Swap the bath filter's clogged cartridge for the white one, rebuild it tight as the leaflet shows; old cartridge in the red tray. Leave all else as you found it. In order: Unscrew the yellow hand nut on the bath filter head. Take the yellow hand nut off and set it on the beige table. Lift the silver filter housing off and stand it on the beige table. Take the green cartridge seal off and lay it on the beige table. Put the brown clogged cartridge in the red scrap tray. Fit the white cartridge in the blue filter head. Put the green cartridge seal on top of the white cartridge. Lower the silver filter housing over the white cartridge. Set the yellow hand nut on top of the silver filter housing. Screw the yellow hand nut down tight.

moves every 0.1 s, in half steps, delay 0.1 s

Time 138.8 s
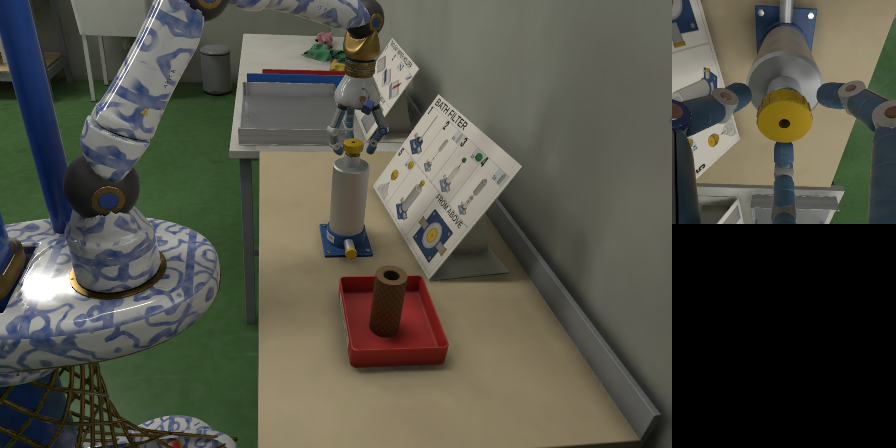C533 R515612503500600500403499525057t500463646i532519646m468518646e451534456

R500498500500394500500
R500500500500420500500
R500502500500444500500e528508465
R498502500500456500500e554518438
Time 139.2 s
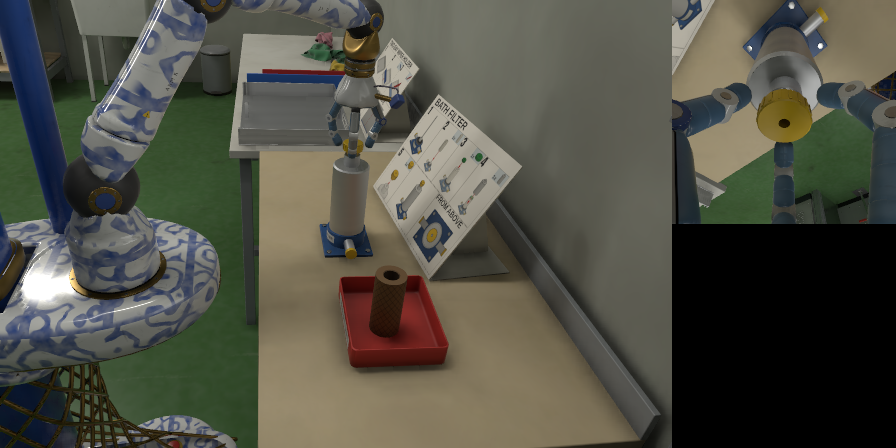C533 R515612503500600500412500452057t500463646i532519646m468518646e453534454

R502500498500458500500e566530426
R500500500500460502500e571542430
R500496502502472500500e551534452
hold
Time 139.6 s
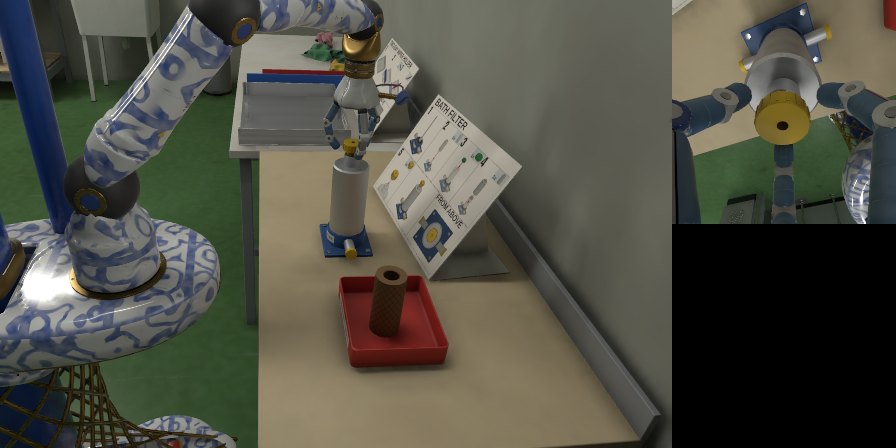C533 R515613503500600499432499426057t500463646i532519646m468518646e465540440

hold
hold
Rt500501500i499499500m501500500
Rt500504500i496498500m504498500
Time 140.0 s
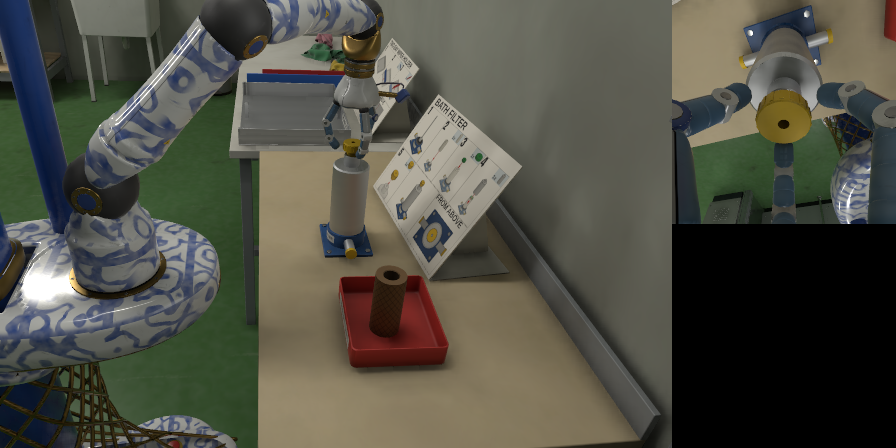C533 R515612503500600500436500423057t500463646i532519646m468518646e468542437

hold
Rt500504500i496498500m504498500
Rt500504500i496498500m504498500
Rt500504500i497498500m504498500
